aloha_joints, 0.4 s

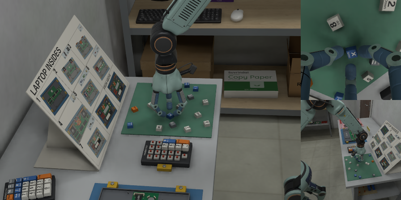R joints -5 37 99 -1 38 -90, 501 46 30, -1 0 -100, -10 100 0, 26, tips 0 -21 146, 18 10 146, -18 10 147. Torso joints 290. Base. Camera 338 1250 960, 14 -80 -59, -99 -12 -8
[-0.088, 0.639, 1.726, -0.015, 0.663, -1.571, 0.18, 0.000, -0.021, 0.146, 0.018, 0.010, 0.146, -0.018, 0.010, 0.147, 0.290, 0.000, 0.000, 0.000]

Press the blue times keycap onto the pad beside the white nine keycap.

[-0.089, 0.657, 1.727, -0.015, 0.645, -1.561, 0.18, 0.000, -0.021, 0.146, 0.018, 0.010, 0.146, -0.018, 0.010, 0.147, 0.290, 0.000, 0.000, 0.000]
